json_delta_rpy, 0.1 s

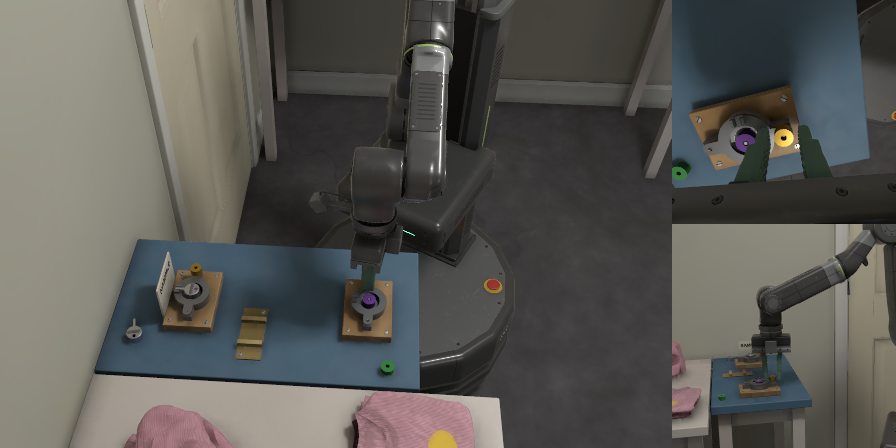R 480 138 830, 0 0 -100, -95 -32 0, 27. Base. Camera 1190 514 1792, -58 -37 -72, -53 85 0

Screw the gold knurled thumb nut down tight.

{"arm": {"rotation": {"roll": 0.0, "pitch": 0.0, "yaw": 12.0}}}
